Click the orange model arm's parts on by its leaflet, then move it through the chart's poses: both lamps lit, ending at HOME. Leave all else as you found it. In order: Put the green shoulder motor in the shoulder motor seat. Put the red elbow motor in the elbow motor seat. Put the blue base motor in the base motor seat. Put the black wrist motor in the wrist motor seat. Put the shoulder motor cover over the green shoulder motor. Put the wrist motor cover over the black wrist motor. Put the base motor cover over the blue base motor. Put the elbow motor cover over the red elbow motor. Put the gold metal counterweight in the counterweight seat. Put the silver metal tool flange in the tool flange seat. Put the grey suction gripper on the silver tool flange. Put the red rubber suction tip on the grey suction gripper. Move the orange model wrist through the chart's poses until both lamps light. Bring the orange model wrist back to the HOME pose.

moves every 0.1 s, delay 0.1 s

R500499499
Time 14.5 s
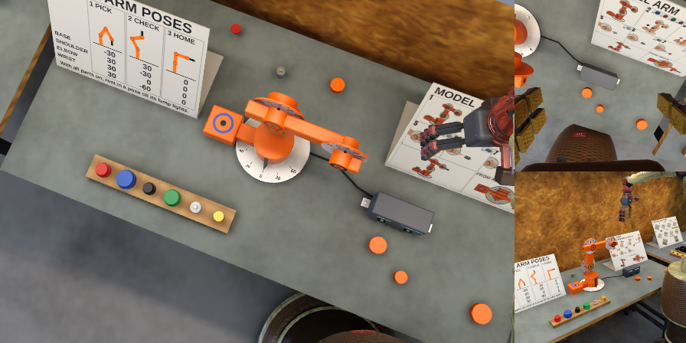C580 R597740300500600499600500502132e577650199

B498502497
B493509488
B487518476
B480526465
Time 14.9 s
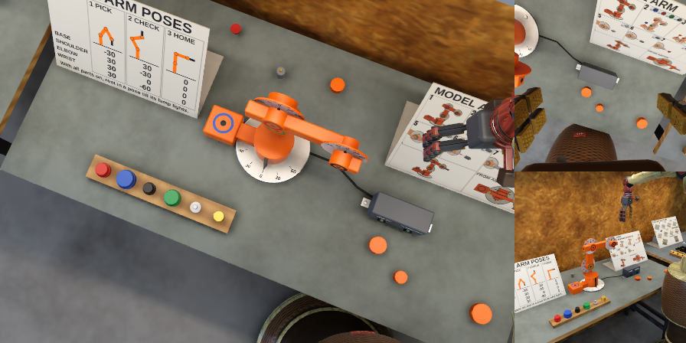C580 R599741298500600499600500500132e576650198

R496496496 B475533456
B471539448
B469543443
B468544441
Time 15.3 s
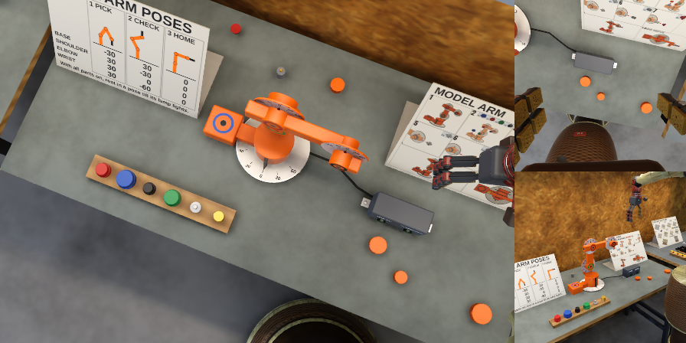C580 R602740282500600499599500487132e568650187

B469543442
B470540446
B473535453
B478529462
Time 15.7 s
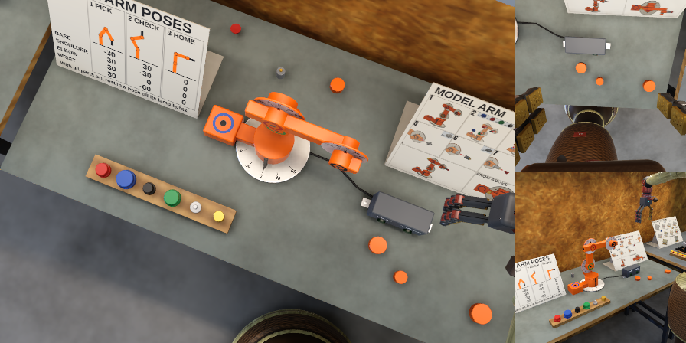C580 R604740263500600499596500471132e556650175

B485521473
B492511485
hold
hold
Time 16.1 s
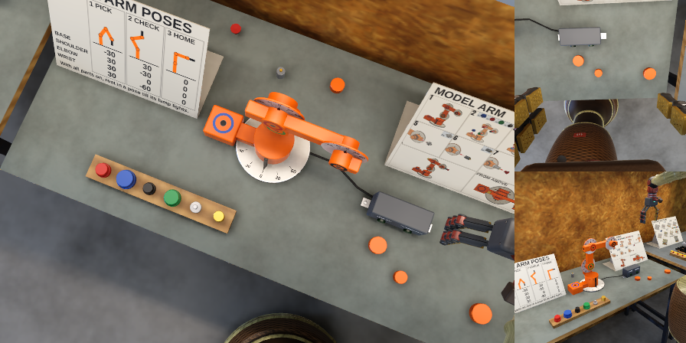C580 R604740255500600499594500465132e549650169

hold
hold
hold
hold
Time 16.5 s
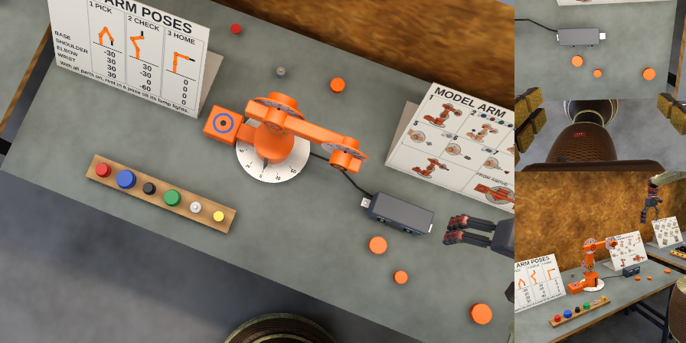C580 R605740255500600499594500465132e548650169

hold
hold
hold
hold
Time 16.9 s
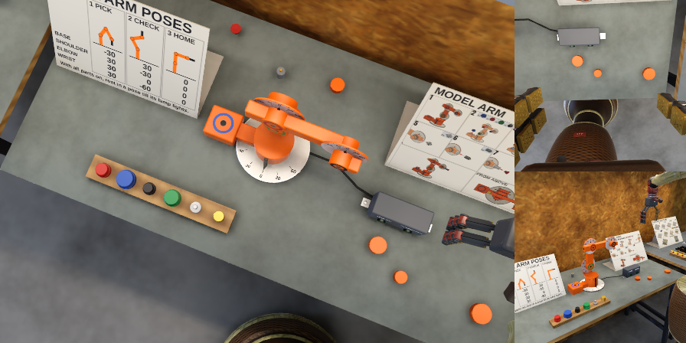C580 R605740255500600499594500465132e548650169

R491503500500500500460
R482508502500500500460
R472512505500499500460
R466514507
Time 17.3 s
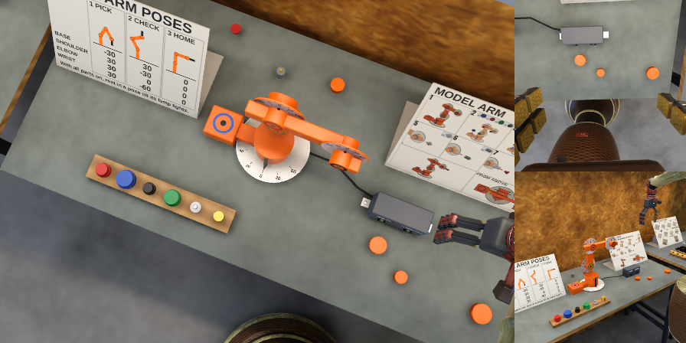C580 R600743256500600499594500465131e547650169

R459519507500497500460
R454522508501495500460
R451523509501493501460
R450523509500493501460
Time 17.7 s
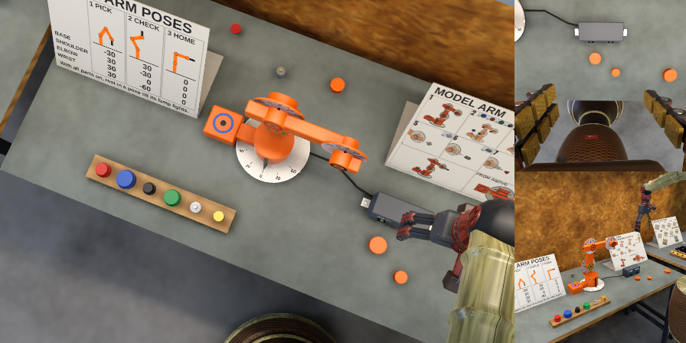C580 R583751259501600499595499470102e542650168

R451523509500492501460
R451524509501492501464
R451523509501492501500
R451523508501492501500
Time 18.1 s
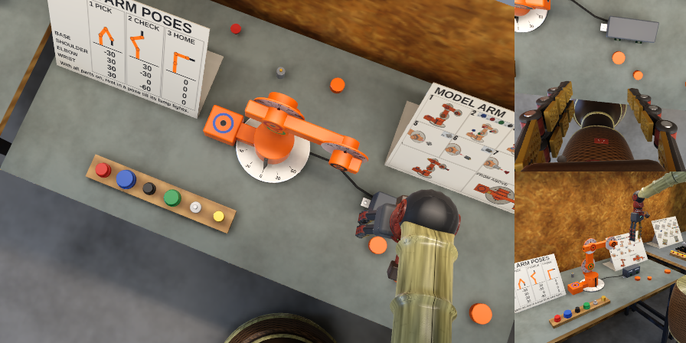C580 R562762264501600499598499481065e538651171

R451523508501492501500
R451524509501492501500
R451523510500492501500
R451524509500491501500
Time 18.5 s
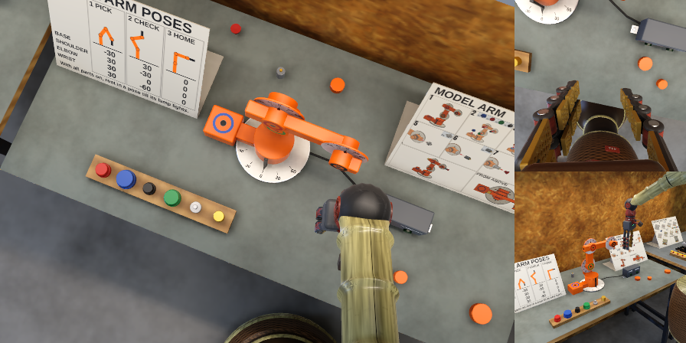C580 R541772268501600499600499492052e533653175

R451523509501491502500
R451523509501492502500
R451523509501492501500
R451523509501492501500
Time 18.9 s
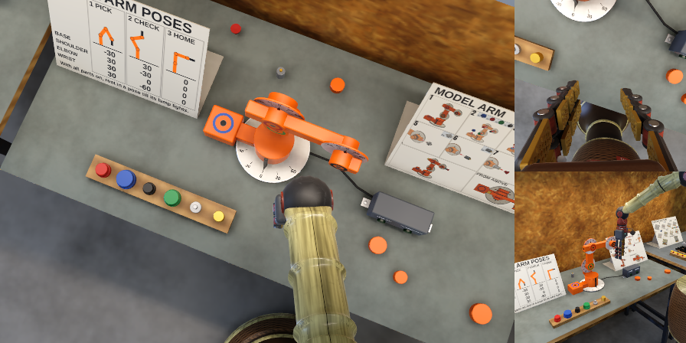C580 R520783272501600499600499504052e526656183

R451523509501492501500
R451524509500492501500
R451524510500492501500
R451524510501492501500
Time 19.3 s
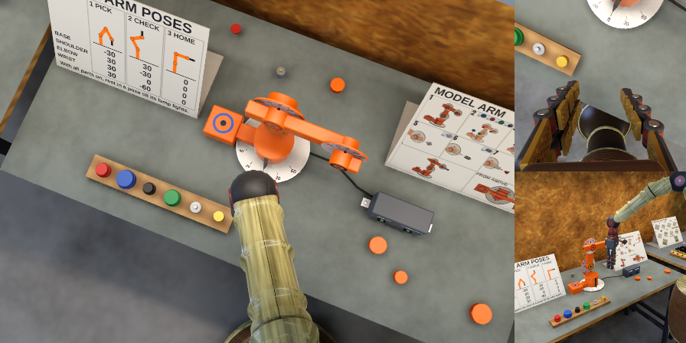C580 R500793276501600499599499516052e518662192

R451523510501492502500
R451523509501492502500
R451524509501492501500
R452525509501492501500
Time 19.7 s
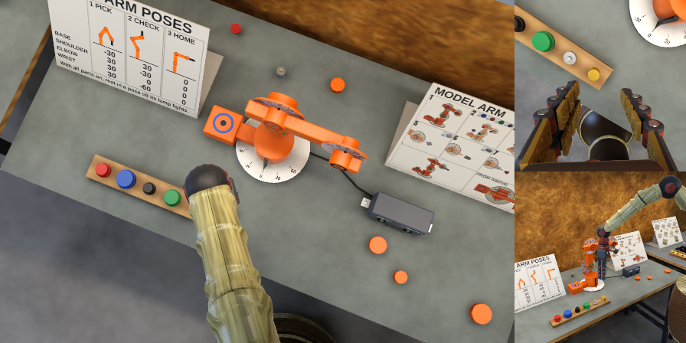C580 R479804281501600499596500527052e508670201

R452526509500492501500
R454527509500492501500
R457528509501493501500
R461529508501495501500
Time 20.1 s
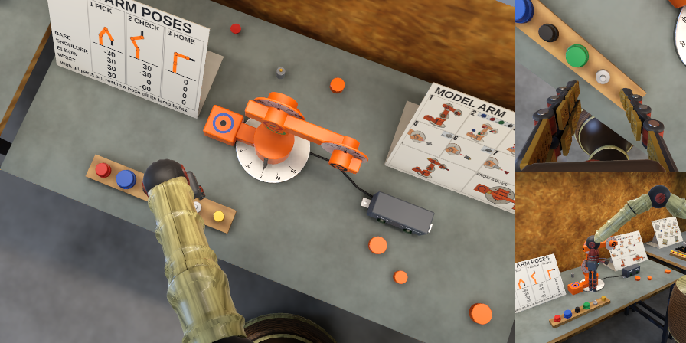C580 R459815285501600499593499537052e496680209

R469528506501497501500
R478527504
R488522502
R495517501
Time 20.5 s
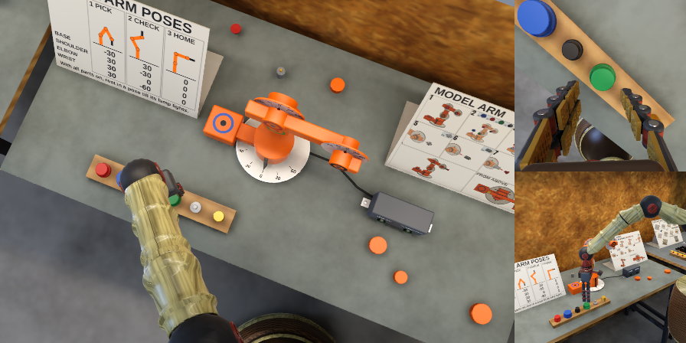C580 R447828287501600499591499541052e486691215

R499508500
hold
hold
hold
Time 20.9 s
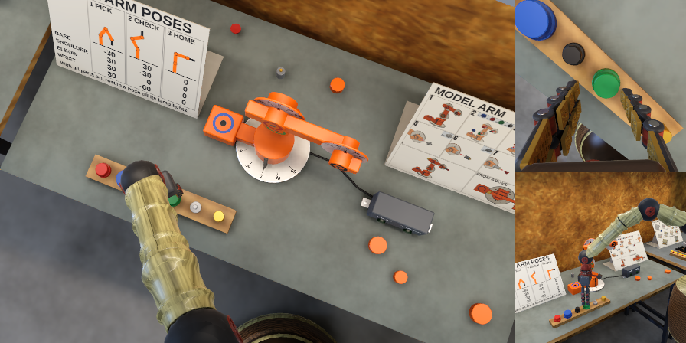C580 R446831288500600500591500541052e485695216

hold
hold
hold
R501497498
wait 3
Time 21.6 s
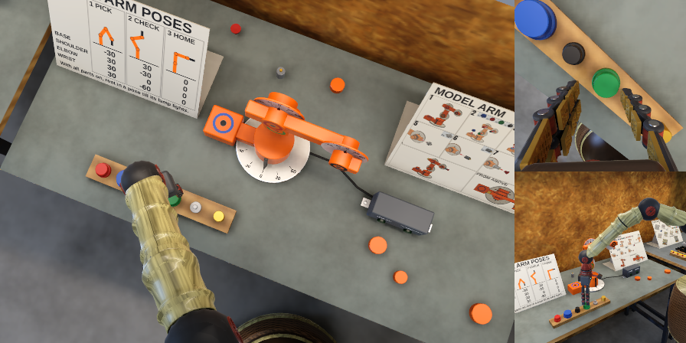C580 R446831288500600500591500541052e485694216

R503504501
R505510503
R506515503
R504515502
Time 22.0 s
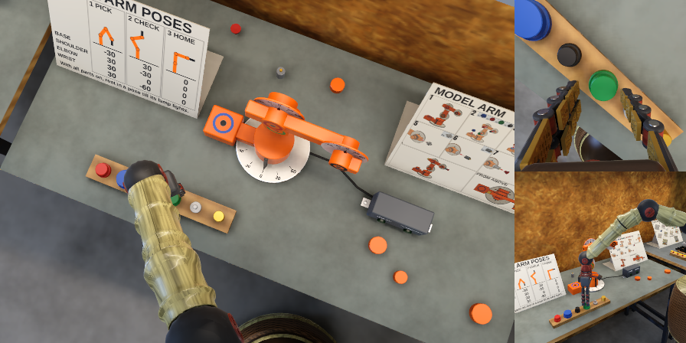C580 R447834289500600500591500541052e485696217

R502513500
R501509498
R500503499501499501500
hold
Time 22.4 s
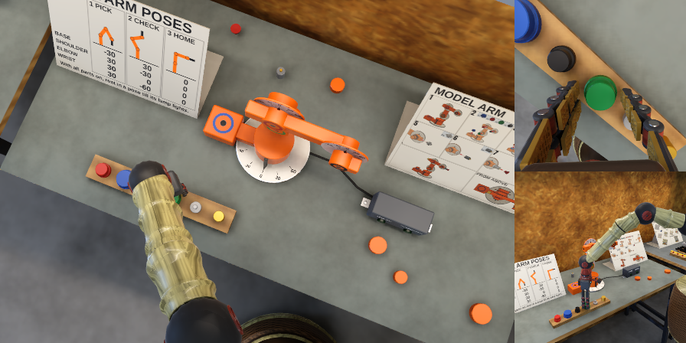C580 R448840289500600500591500541052e485700220

R501498499
hold
R501498499500500500474
hold
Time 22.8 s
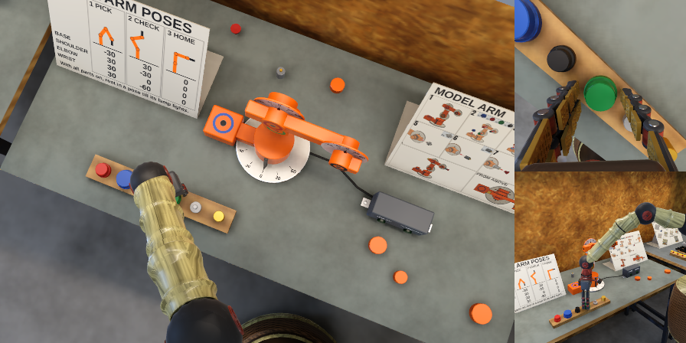C580 R448840289500600500591500542052e485700220

hold
hold
hold
hold
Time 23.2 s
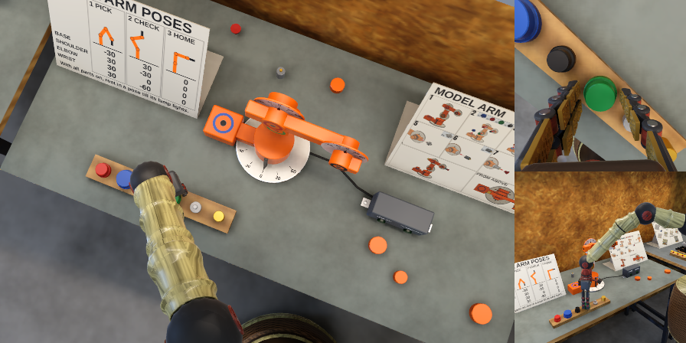C580 R448840289500600500591500542047e485700220

hold
hold
hold
hold
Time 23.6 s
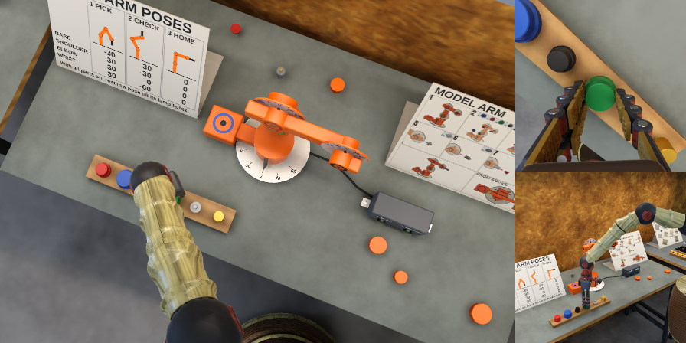C580 R448840289500600500591500542036e485700220

R500496498
R500488498
R501478499501500499500
R504470500504500497500
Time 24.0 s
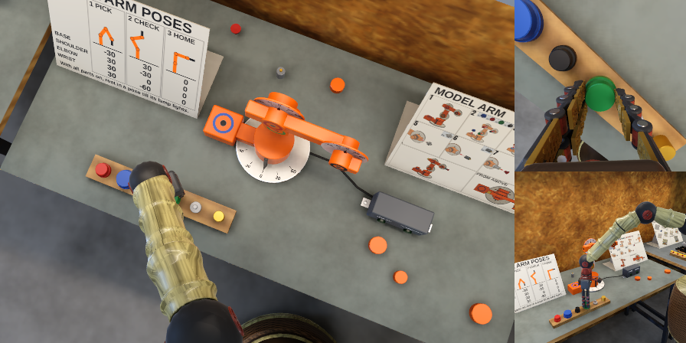C580 R448838289500600500591500542036e485699219

R509468501508500495500
R514472503511500492500
R518478505514499489500
R520485506515498487500
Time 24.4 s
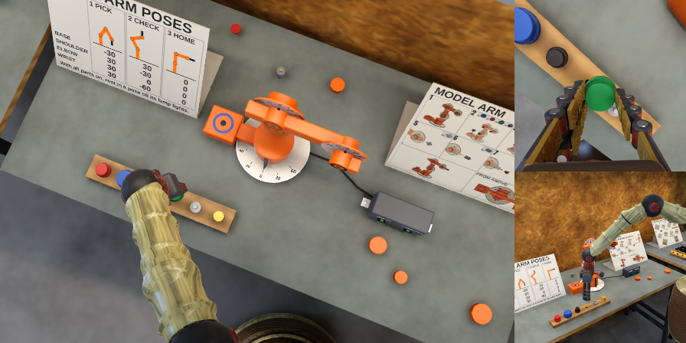C580 R452826291508599513590488541036e486690213

R522488506515498487500
R524491507515498487500
R526493507516497486500
R527496506516497486500
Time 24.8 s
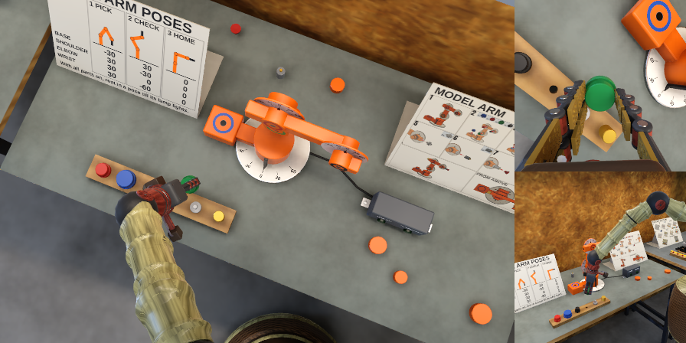C580 R461822294524591534585463538036e485686206

R527497506516496487500
R527498506516496487500
R527499505516495487500
R527499504516495487500
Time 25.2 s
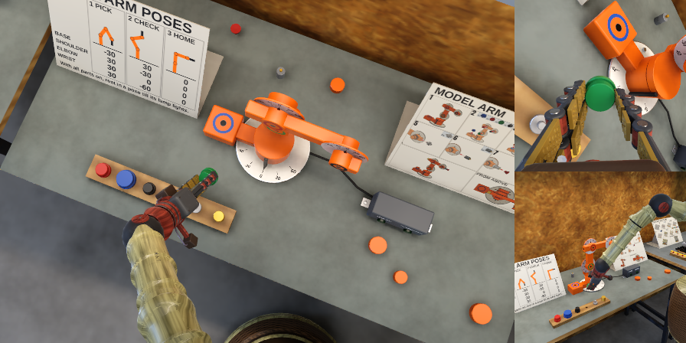C580 R472822297537576554574441532036e485689203

R527498502516495488500
R527496501516494489500
R527496500516494489500e500518502
R527494499517494489500e500519506
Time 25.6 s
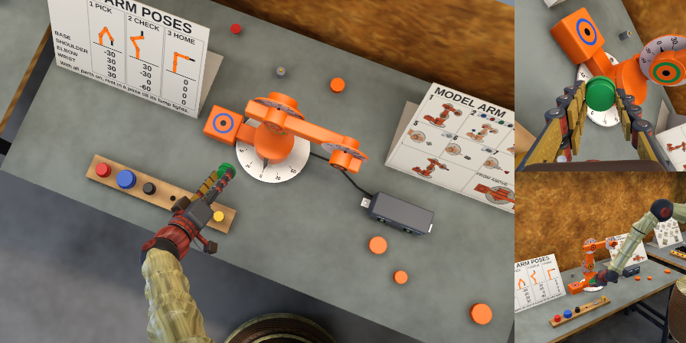C580 R483821299542555572561424523036e486694201

R527494499517494489500
R527493500517494490500
R526492502518494491500
R525492504517495491500
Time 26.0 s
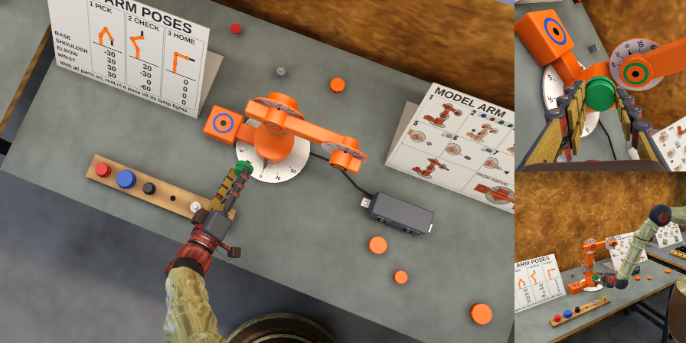C580 R493819300541531586548413508036e488701202

R523493505517495492500
R520493508515496493500
R518494511513497494500
R515495513509498496500
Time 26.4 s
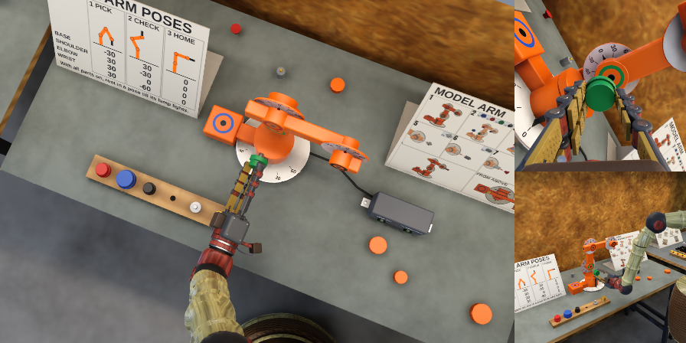C580 R502816303537507593539408492036e491712207

R511497513505499498500
R506497508
hold
hold
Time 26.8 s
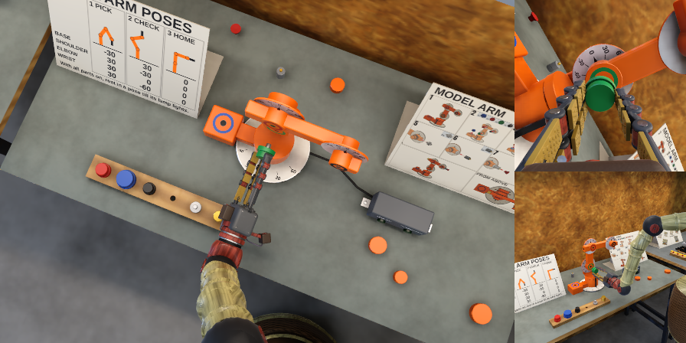C580 R505816308536500593536408486036e495717211

hold
hold
R502498500
R503498502
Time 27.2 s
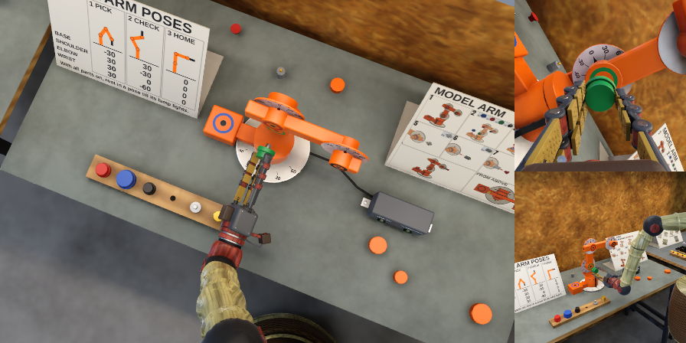C580 R505816308536500593536408486036e495717211

R503497504
R503497504
R503497504
R503497504
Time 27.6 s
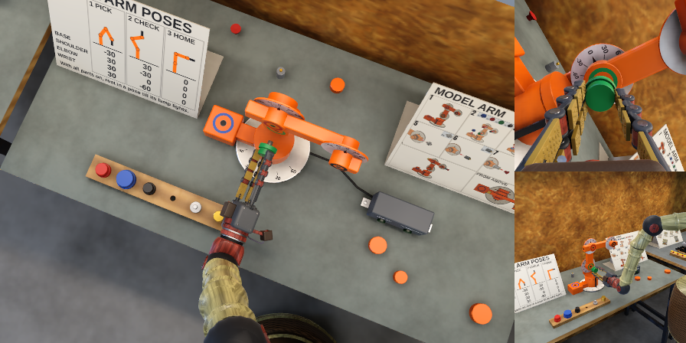C580 R507816310536500593536408486036e496717212

R503496504
R503497504
R504497503
R504497503
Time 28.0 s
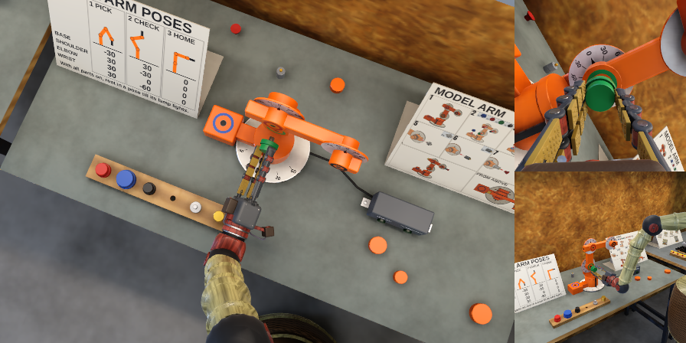C580 R508815312536500593536408486036e497717213

R504497504
R503497504501501500500
R503498504
R502498503
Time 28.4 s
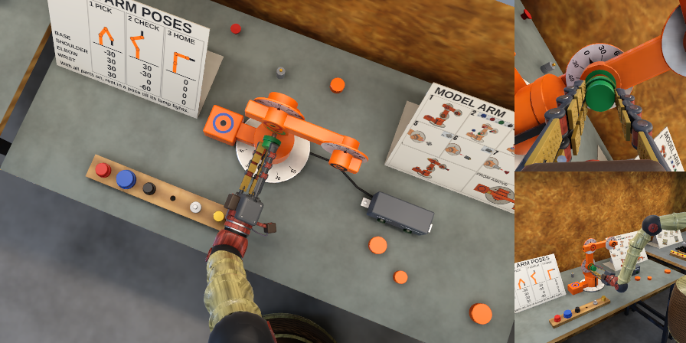C580 R509815314537500593536408485036e498717214

R502498503
R502497503
R503497504
R503498504
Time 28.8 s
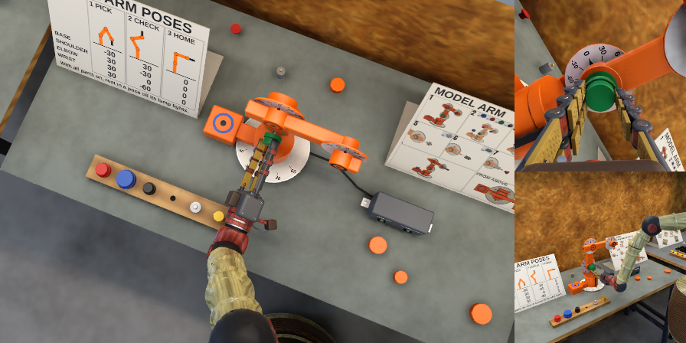C580 R510815316537500593536408485036e498718215

R503498504
R503498504
R503498503
R503498503
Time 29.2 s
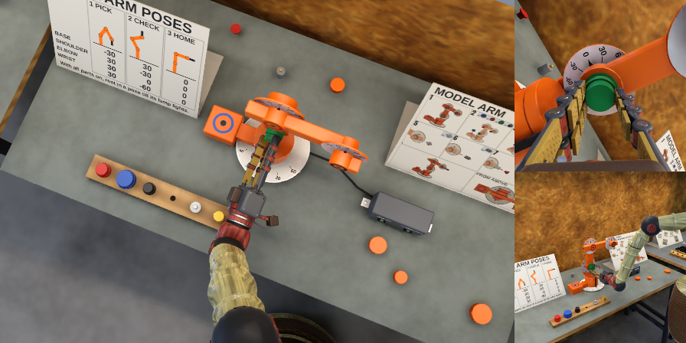C580 R511815318537499593536408485036e499719216

R503498503
R503498504
R504498506
R504498508
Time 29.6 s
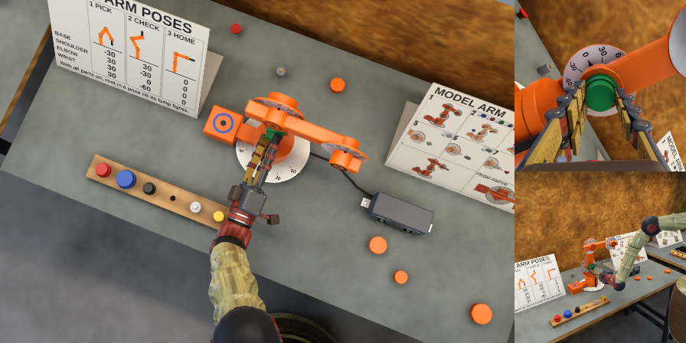C580 R511815319536500593536408485036e500719216

R505498510
R506498511500500500500
R501499500
hold
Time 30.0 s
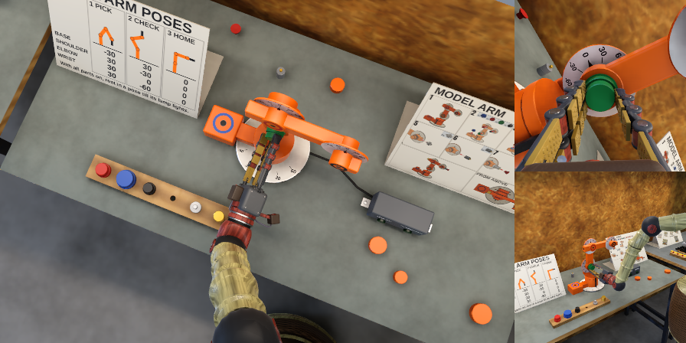C580 R511815319536499593536408485036e500720217

hold
hold
hold
hold
R501498499
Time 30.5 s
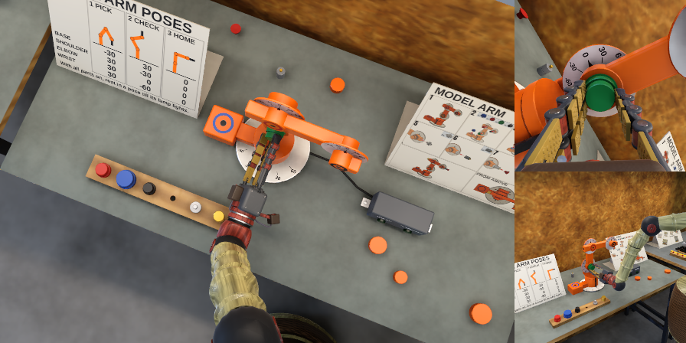C580 R511815319536500593536408486036e500719216

hold
hold
hold
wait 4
R500498498
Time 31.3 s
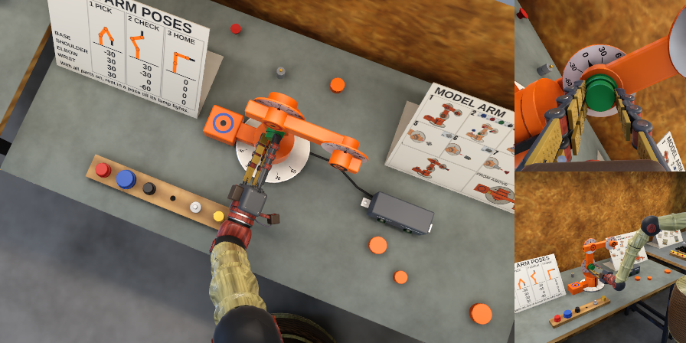C580 R511815319536500593536408486036e500719216

R500498498500500500516
hold
hold
hold
hold
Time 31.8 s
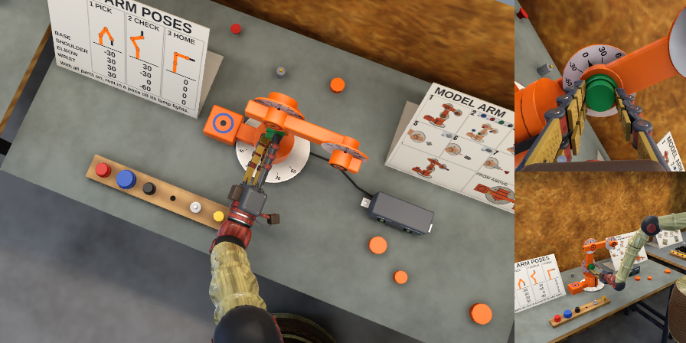C580 R511815319536500593536408486037e500719216

hold
hold
hold
R500498497
R497498489
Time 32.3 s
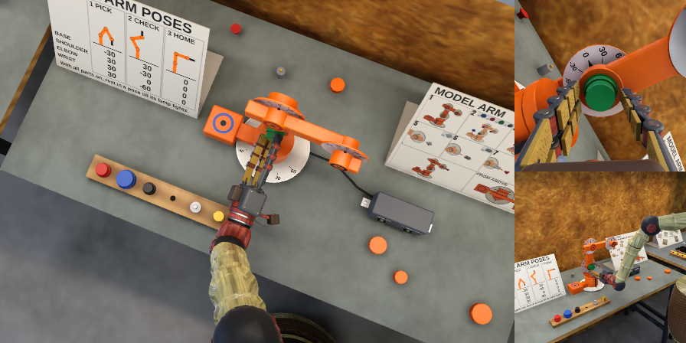C580 R511815319536500593536408486052e500719216

R492498482
R483498477498501501500
R473497478494502501500
R463497485489503502500
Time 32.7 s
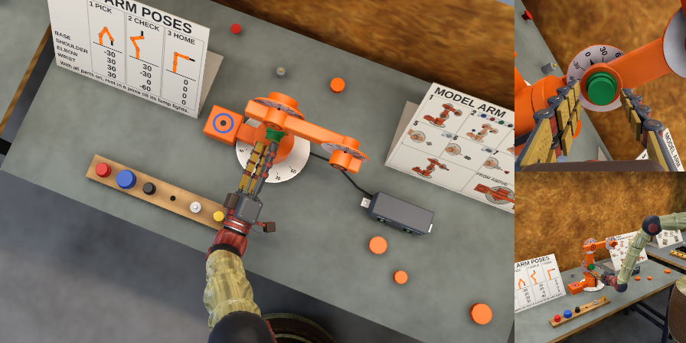C580 R507815313536501593537408487052e496717213

R458497493485504504500
R457497499483504505500
R457498502482504506500
R457498502482504506500
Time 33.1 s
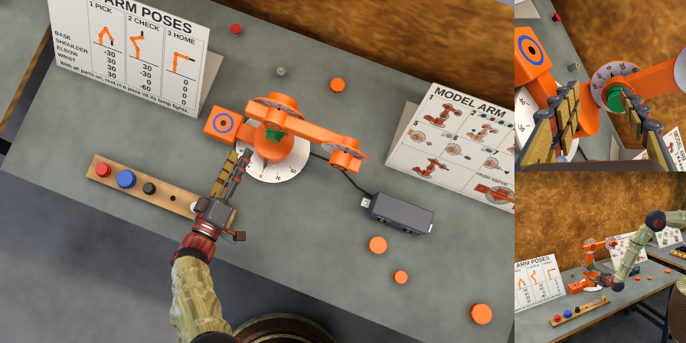C580 R491815309541520589540408502052e487707206

R456497502482503507500
R456497500481503507500
R456497499482502508500
R457499498482502508500
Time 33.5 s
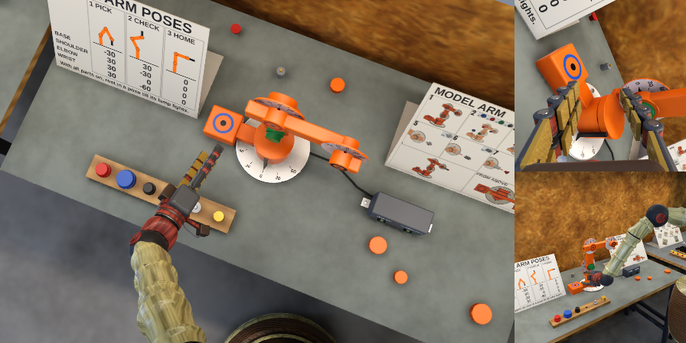C580 R473815310543545578548415523052e480700204

R457499497482502508500
R457499496482501509500
R458499495483500509500
R459499496483499510500
